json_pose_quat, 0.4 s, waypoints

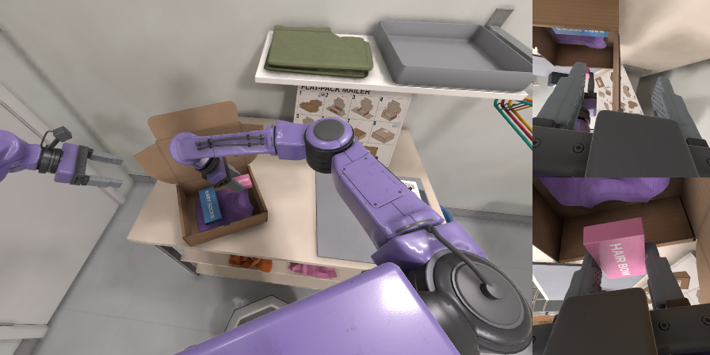R 518 -68 914, -5 -50 -87, 100 -5 -2, 46. L 615 257 992, 4 -71 -70, 99 -5 10, 70. Base. Head -20 54. Camera 119 -24 1470, 55 -20 -81, -34 -94 0
{"right": {"position": [0.518, -0.068, 0.914], "rotation": [0.170, 0.697, 0.668, -0.196], "gripper": 0.046}, "left": {"position": [0.615, 0.257, 0.992], "rotation": [0.300, 0.681, 0.623, -0.243], "gripper": 0.070}, "base": [0.000, 0.000, 0.000], "head": [-0.348, 0.941]}

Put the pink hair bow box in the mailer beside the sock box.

{"right": {"position": [0.523, -0.037, 0.840], "rotation": [0.172, 0.686, 0.681, -0.189]}, "left": {"position": [0.615, 0.257, 0.991]}, "head": [-0.350, 0.940]}
